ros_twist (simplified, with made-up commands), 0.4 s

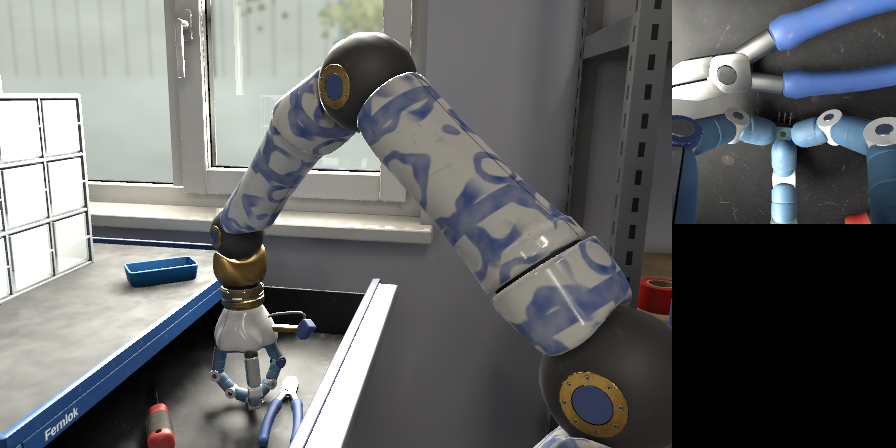R 141 -495 5, -3 4 -100, 97 25 -2, 8, tips 0 -15 133, 12 8 133, -6 3 131. Camera 472 234 440, -53 -82 -21, -84 55 1

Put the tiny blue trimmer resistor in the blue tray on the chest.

twist: {linear: {x: -0.003, y: 0.001, z: 0.158}, angular: {x: 0.00, y: 0.00, z: -0.02}}
gripper: {position: 0.000}
thumb: {thumb_x: 0.000, thumb_y: 0.000, thumb_z: -0.002}
index: {index_x: 0.001, index_y: -0.003, index_z: -0.002}
middle: {middle_x: 0.000, middle_y: 0.000, middle_z: 0.000}
